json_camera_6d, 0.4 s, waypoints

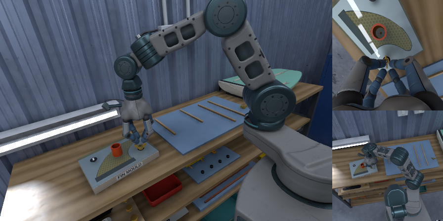R -93 98 649, 7 89 44, 66 -38 65, 17, tips 0 -19 156, 18 0 156, 0 17 156, -16 0 155. Base. Camera 445, -10 -90 -43
{"arm": {"position": [-0.093, 0.098, 0.649], "rotation": [-0.751, -0.243, 0.613, 0.656, -0.378, 0.653], "gripper": 0.017, "thumb": [0.000, -0.019, 0.156], "index": [0.018, 0.000, 0.156], "middle": [0.000, 0.017, 0.156], "ring": [-0.016, 0.000, 0.155]}, "base": [0.000, 0.000, 0.000]}

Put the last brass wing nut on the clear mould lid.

{"arm": {"position": [-0.021, 0.035, 0.663], "rotation": [-0.936, -0.268, 0.230, 0.339, -0.499, 0.798], "gripper": 0.023, "thumb": [0.000, -0.021, 0.157], "index": [0.020, 0.000, 0.157], "middle": [0.000, 0.021, 0.157], "ring": [-0.021, 0.000, 0.157]}, "base": [0.000, 0.000, 0.000]}
